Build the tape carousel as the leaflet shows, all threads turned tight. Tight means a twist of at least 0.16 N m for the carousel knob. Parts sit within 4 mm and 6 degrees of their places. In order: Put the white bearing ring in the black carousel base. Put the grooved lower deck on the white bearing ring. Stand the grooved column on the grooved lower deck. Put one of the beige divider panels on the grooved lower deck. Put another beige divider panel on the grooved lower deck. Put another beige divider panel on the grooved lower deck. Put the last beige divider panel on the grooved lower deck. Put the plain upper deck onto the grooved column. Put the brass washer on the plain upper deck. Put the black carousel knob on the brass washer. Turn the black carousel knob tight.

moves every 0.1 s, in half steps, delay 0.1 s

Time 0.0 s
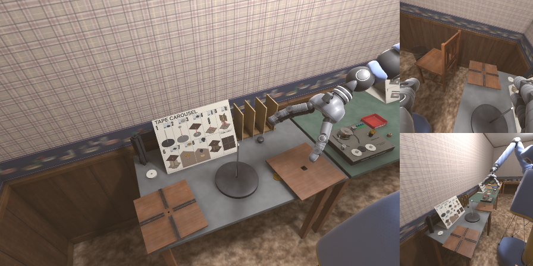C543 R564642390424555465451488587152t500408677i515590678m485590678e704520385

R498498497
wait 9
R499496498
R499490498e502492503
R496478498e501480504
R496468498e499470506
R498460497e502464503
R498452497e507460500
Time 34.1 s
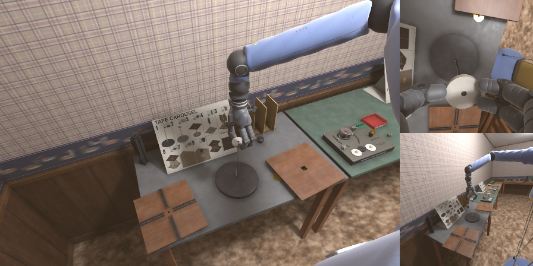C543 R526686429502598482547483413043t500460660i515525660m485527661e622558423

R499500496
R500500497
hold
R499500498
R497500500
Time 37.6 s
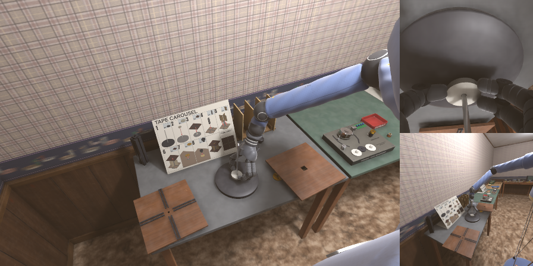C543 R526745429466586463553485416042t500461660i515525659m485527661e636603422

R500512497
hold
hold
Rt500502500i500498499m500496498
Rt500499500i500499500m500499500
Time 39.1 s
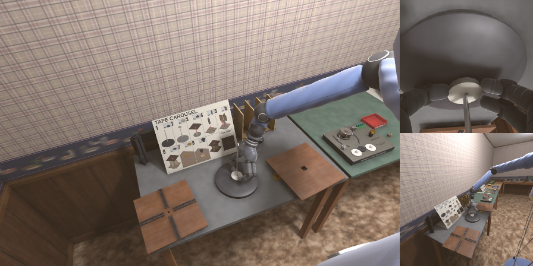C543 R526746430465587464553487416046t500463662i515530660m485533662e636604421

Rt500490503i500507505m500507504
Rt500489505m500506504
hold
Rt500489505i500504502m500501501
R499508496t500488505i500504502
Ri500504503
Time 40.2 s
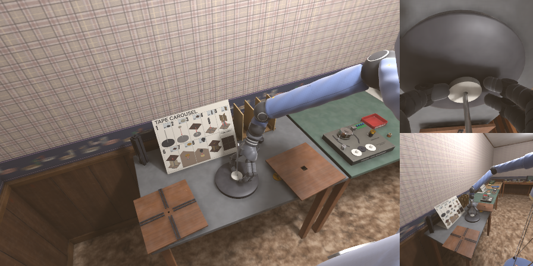C543 R526745430466587463553486416052t500464664i515536668m485541669e635603422

Rt500489505i500512504
Rt500486508i500516508m500503504
Ri500517508
R499516488t500485509i500518508
Rt500484507i500520506
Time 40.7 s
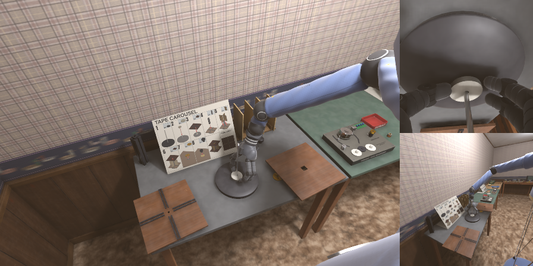C543 R526745430466587463553485417052t500466666i515537672m485543672e635603422

Rt500484507i500521505
R497522485t500482507i500522504
R500518487t500481507i500522503
R507510490t500479506i500519501
R518500497t500476506i500503499m500501501
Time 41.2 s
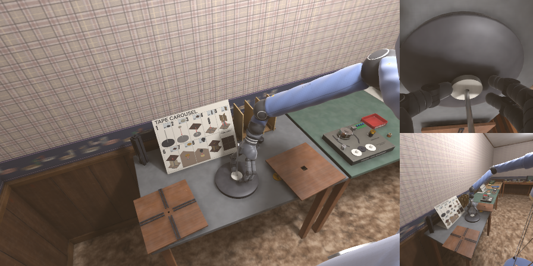C543 R526744431466587464553486416059t500466669i515552677m485544673e635602422

R530488507t500475505i500489498
R547478523t500474504i500488502m500503505
R559468533t500480502m500502504
R560464530t500500501i500498502m500503503e531468492
R551466525t500511501
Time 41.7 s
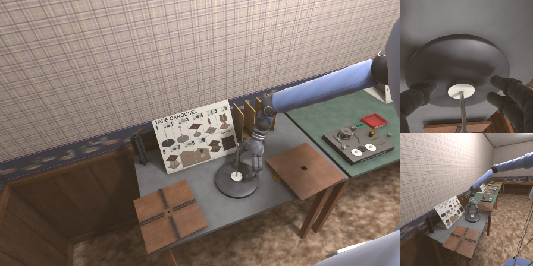C543 R535740435466586463553485417088t500437676i515549678m485547677e643599420

R532476516t500514500m500501500
hold
R503498500
Rt500502500
hold
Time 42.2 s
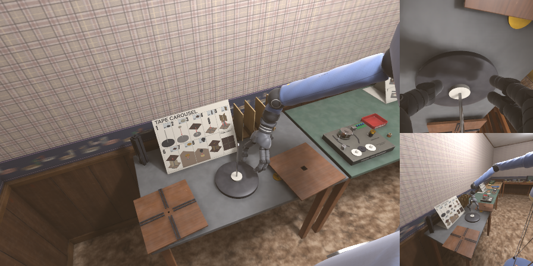C543 R543735439466586463553485417076t500449676i515548678m485548678e647595419

hold
R499496496
Rt500494502i500506501m500506501
Rt500484504i500519503m500518503
Rt500467502i500533502m500533502
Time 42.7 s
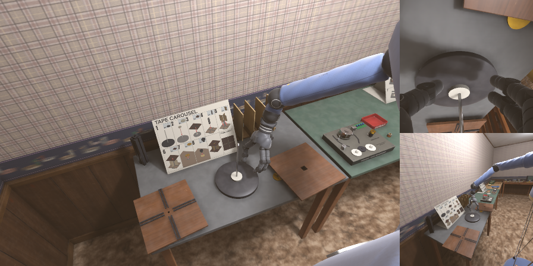C543 R543735439466586463553485417082t500447678i515551679m485551679e647594419

Rt500465498i500533499m500534499
Ri500521498m500521498
Ri500512497m500512497
Rt500495499
Rm500504499
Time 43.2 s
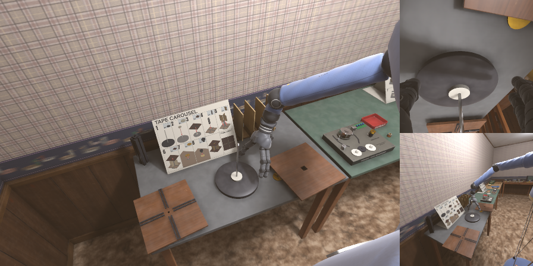C543 R543735439466586462553485417152t500410677i515588679m485588679e647594419

Rt500501500i500500499m500500499
R497486500t500505500i500496500m500495500
R492466503i500495500
R486450505503498500500t500504500i500495500m500495500
R485444503507496500500t500504500i500496500m500496500
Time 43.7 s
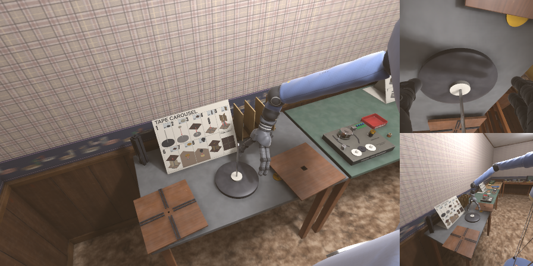C543 R542731440466586463553485417150t500413677i515585678m485585678e648593419

R482444503510496500500t500504500i500496500m500495500
R480444500512494499500i500496500m500496500
R479444498512494499500t500503500i500496500m500496500
R478446497511494502500t500503500i500496500m500496500e499466498
R478446494511494502500t500503500i500496500m500496500e500464500
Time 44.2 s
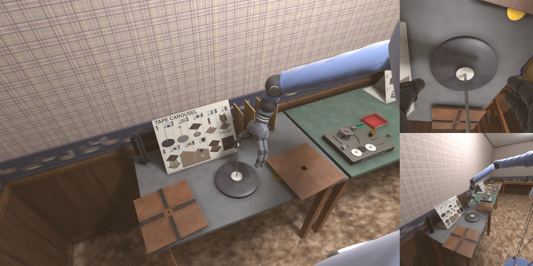C543 R538717441467590470557493418138t500418677i515578679m485578678e649585419

R477446492513492500500t500504500i500496500m500496500e500472500
R474448489513492500500i500496500m500496500e497476500
R471452484513492500500t500504500i500496500m500496500
R467456479513492500500i500496500m500496500
R463456477514492502500t500504500i500496500m500496500
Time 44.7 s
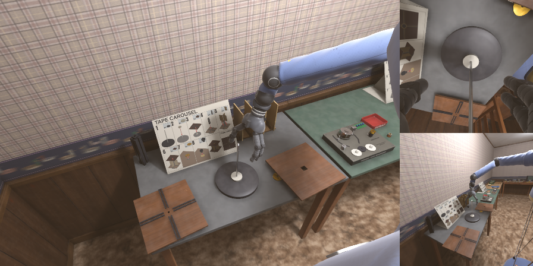C543 R531704439468592478562503422126t500424677i515572678m485572678e650576418

R464464472514492502500t500508500i500496500m500496500
R463468467515492504500t500504500i500496500m500496500
R463476463515494504500t500508500i500496500m500495500
R460484460515492504500t500502500i500496500m500495500
R460492455512492503500t500507500i500496500m500495500e480494507
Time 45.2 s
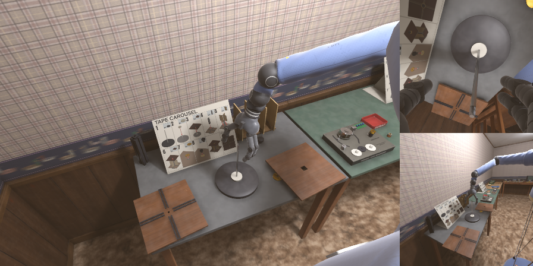C543 R522697431467594489567515427112t500432677i515567678m485566678e648572418

R462498456514492505500t500502500i500496500m500495500e482498506
R464502455515492504500t500507500i500496500m500495500e485508506
R467506452515492504500t500502500i500496500m500495500e485514506
R467508452515492507500t500507500i500496500m500495500e482516506
R468512454515492507500t500502500i500496500m500495500
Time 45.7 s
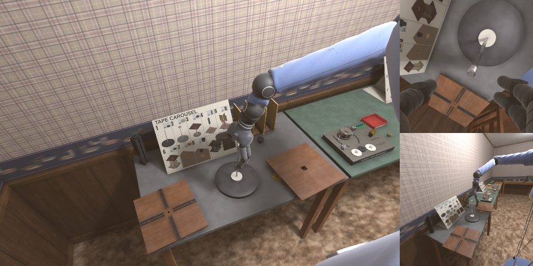C543 R512697420464593499572527436099t500438677i515561678m485559678e643572420

R471516454515492507500t500507499i500496500m500495500
R471518454515492507500t500502499i500495500m500495500
R473520453513492508500t500507500i500495500m500495500
R474522455513492508500t500502500i500495500m500496500
R476524453513492508500t500507500i500495500m500495500e483530507
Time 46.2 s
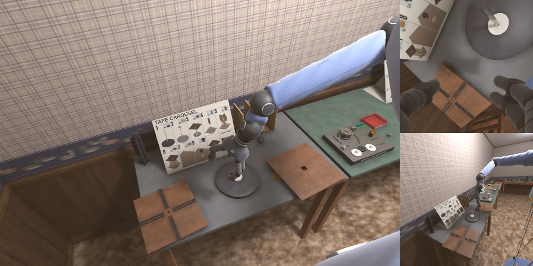C543 R504703409458590508574539445086t500445677i515555678m485552678e638577422

R476526453513492508500t500504500i500495500m500496500
R477526452513492508500t500505500i500495500m500495500
R480526455512492506500t500505500i500495500m500495500
R480528455512492506500t500505500i500495500m500495500
R480530455513494508500t500505500i500495500m500495500
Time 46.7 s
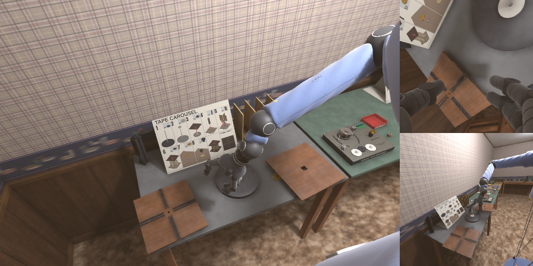C543 R499710397452587514575549456072t500452677i515548678m485545678e632585424

R480532455512494509500t500505500i500495500m500495500
R481530457512494509500t500505500i500495500m500495500
R484532455510492507500t500505500i500495500m500495500e496552495
R484532455510492507500t500505500i500495500m500496500e496550495
R485534456509494508500t500505500i500495500m500495500
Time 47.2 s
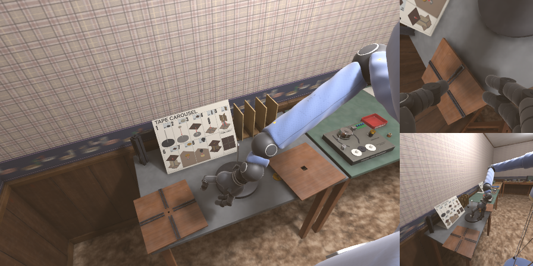C543 R494718386445581520574558466058t500459677i515541678m485538678e627599424

R485534456509494508500t500505500i500495500m500496500
R486534458508494507500t500505500i500494500m500495500
R488534457506496505500t500505500i500494500m500495500
R488536457504498505500t500505500i500494500m500495500
R489534458t500501500i500499500m500499500
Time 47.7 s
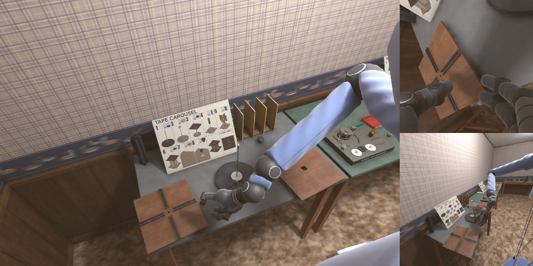C543 R490728375440577522572564473043t500467677i515533678m485532678e625614422

R492534459t500504499i500497499m500497499
R496532461t500504500i500495500m500496500e488538491
R497522470t500503499i500497499m500498499
R498508487t500504499i500496499m500497499
R499502496t500501500i500499500m500499500
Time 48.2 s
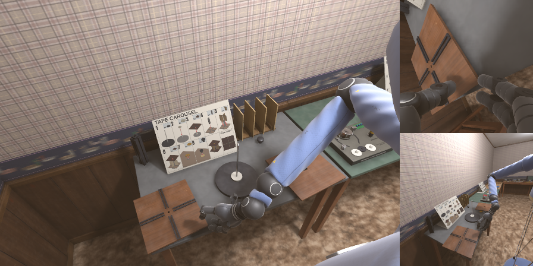C543 R488736367439576522571565474033t500472676i515528678m485527678e621625420

Rt500503500i500498500m500498500
Rt500499501i500500501m500501501
Rt500503500i500497500m500498500
Rt500498501i500500501m500500501
R498498501
Ri500501500
R499498498t500499500
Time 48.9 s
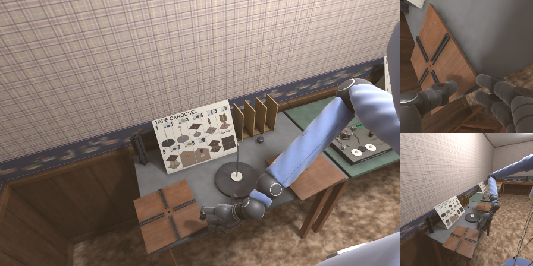C543 R488736367439576522571565473031t500473677i515526678m485526678e621626419

hold
hold
R499518498
R498536497
R496542498
R493536500
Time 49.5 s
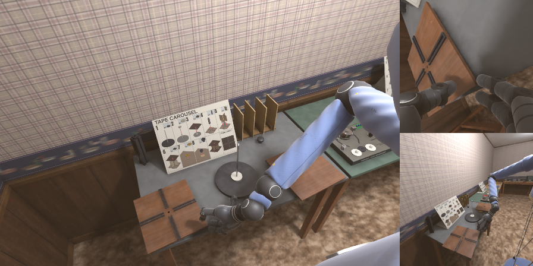C543 R488740367439576522571565473032t500472677i515526678m485526678e621628419

R485522503e483506500
R478508504e476496505
R470500507e478498504
R470500510m500501500
R470500510
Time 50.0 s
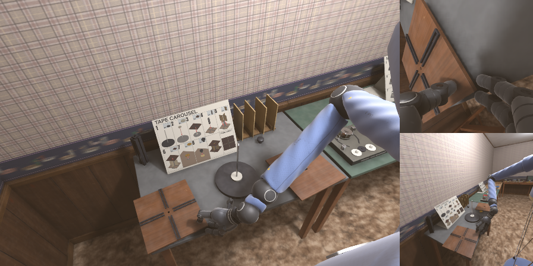C543 R484746368439576522571565473031t500472677i515526678m485525678e616631418

R472498509m500502500
R475498506502500503500
R481496504504500509500i500501501m500502500
R492492499507498520500i500501501e546542478
R500490497510498527500e576570461
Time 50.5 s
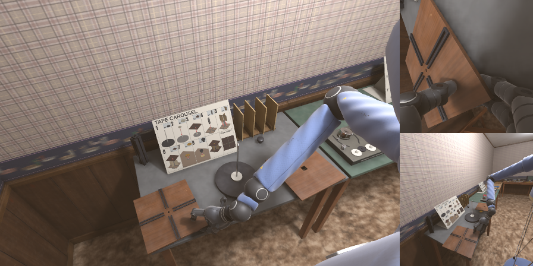C543 R477745371437575523570567474032t500472677i515527678m485527678e612632418

R509488496512500533500e577578453
R506486498513502535500e569578449
R500488500513502528500m500499500e554568452
R494492502510500520500t500501500i500497499m500499500e536554461
R487490502507500517500t500504499i500495498m500496499e519536476
